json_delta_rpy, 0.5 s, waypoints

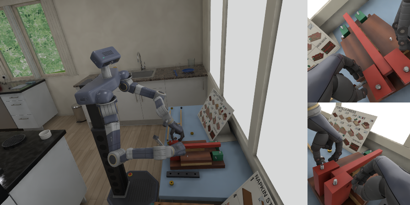R 488 -266 124, -2 50 -87, 85 46 25, 0, tips 15 42 124, 23 51 125, 6 50 125, -10 41 60, -21 40 54. L 477 -133 111, -17 -3 -98, -99 0 17, 25, tips 15 -26 124, 23 -67 125, 7 -67 125, -10 -41 60, -22 -40 55. Base. Camera 529 -1106 887, -16 89 -43, 99 11 -13

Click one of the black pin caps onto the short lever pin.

{"right": {"position": {"x": 0.0, "y": 0.3, "z": 0.0}, "rotation": {"roll": 0.0, "pitch": 0.1, "yaw": 0.0}, "thumb": {"thumb_x": 0.1, "thumb_y": 2.9, "thumb_z": -1.1}, "index": {"index_x": -0.6, "index_y": -3.1, "index_z": -0.7}, "middle": {"middle_x": -0.4, "middle_y": -1.0, "middle_z": -0.2}, "ring": {"ring_x": -0.1, "ring_y": 0.2, "ring_z": -0.2}, "little": {"little_x": 0.3, "little_y": -0.3, "little_z": 0.3}}, "left": {"position": {"x": -1.6, "y": 32.0, "z": 2.0}, "rotation": {"roll": -0.4, "pitch": 0.3, "yaw": 0.0}, "grip": 0.27, "thumb": {"thumb_x": 0.1, "thumb_y": 1.1, "thumb_z": 0.1}, "index": {"index_x": 0.0, "index_y": -0.3, "index_z": 0.0}, "middle": {"middle_x": 0.0, "middle_y": -0.3, "middle_z": 0.0}, "ring": {"ring_x": 0.0, "ring_y": 1.1, "ring_z": 4.8}, "little": {"little_x": 1.0, "little_y": 1.0, "little_z": 4.0}}, "base": {"forward": 0.1, "left": -0.1, "turn_left": 0.0}}
